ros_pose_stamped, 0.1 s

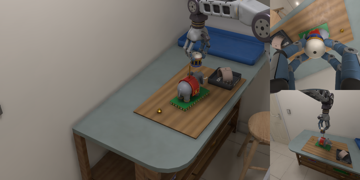R 865 -233 292, 0 0 -100, 50 86 0, 37, tips 20 -26 147, 18 27 145, -18 22 146, -18 -22 144. Base. Camera 244 1106 1131, 49 -66 -58, -82 -57 -5
pose: {position: {x: 0.8655, y: -0.2326, z: 0.2921}, orientation: {x: 0.261, y: 0.965, z: -0.001, w: 0.003}}
gripper: {position: 0.0366}
thumb: {thumb_x: 0.0196, thumb_y: -0.0256, thumb_z: 0.1468}
index: {index_x: 0.0184, index_y: 0.0270, index_z: 0.1452}
middle: {middle_x: -0.0184, middle_y: 0.0217, middle_z: 0.1459}
ring: {ring_x: -0.0184, ring_y: -0.0223, ring_z: 0.1443}
base: {forward: 0.0000, left: 0.0000, turn_left: 0.000}

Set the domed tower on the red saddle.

pose: {position: {x: 0.8946, y: -0.2402, z: 0.2881}, orientation: {x: 0.206, y: 0.978, z: -0.001, w: 0.003}}
gripper: {position: 0.0216}
thumb: {thumb_x: 0.0185, thumb_y: -0.0079, thumb_z: 0.1413}
index: {index_x: 0.0184, index_y: 0.0129, index_z: 0.1417}
middle: {middle_x: -0.0184, middle_y: 0.0003, middle_z: 0.1383}
ring: {ring_x: -0.0184, ring_y: -0.0137, ring_z: 0.1419}
base: {forward: 0.0000, left: 0.0002, turn_left: 0.000}
